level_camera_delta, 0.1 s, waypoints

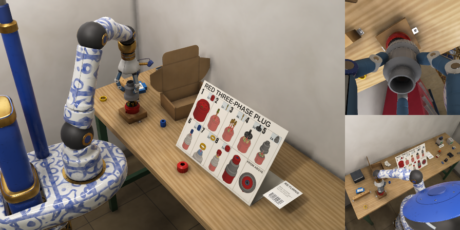R -196 962 1508, 0 100 -1, -41 -1 -91, 49, tips 0 -32 146, 27 16 146, -29 17 146. Base. Camera 1980, -1 59 80, 100 2 0

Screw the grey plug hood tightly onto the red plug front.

R496499509501495501486t500516495i481490492m519487491 B500500500
